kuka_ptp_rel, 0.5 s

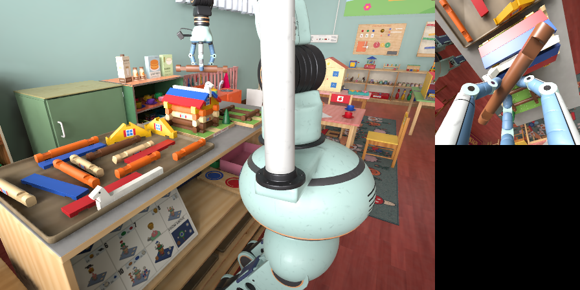R joints 30 15 94 5 65 26, 418 -233 1095, 0 1 -100, 53 -85 -1, 29, tips 0 -19 148, 21 12 147, -21 12 147. Torso joints 281. Base. Camera -218 603 1197, 51 -76 -40, -83 -56 1

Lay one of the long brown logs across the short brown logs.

PTP_REL {A1 12.09, A2 7.84, A3 -9.99, A4 1.47, A5 3.41, A6 4.58}
GRIP(14.3)
